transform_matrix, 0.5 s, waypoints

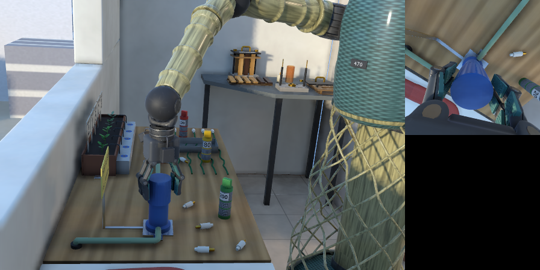R 956 -40 117, 0 0 -100, -98 20 0, 74. Camera 1538 829 633, -60 -73 -33, -78 62 6
matrix: -0.203 -0.979 0.003 0.956 -0.979 0.203 0.003 -0.040 -0.004 -0.002 -1.000 0.117; gripper: 0.074

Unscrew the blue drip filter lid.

matrix: -0.968 -0.249 0.005 0.956 -0.249 0.968 -0.001 -0.039 -0.004 -0.003 -1.000 0.118
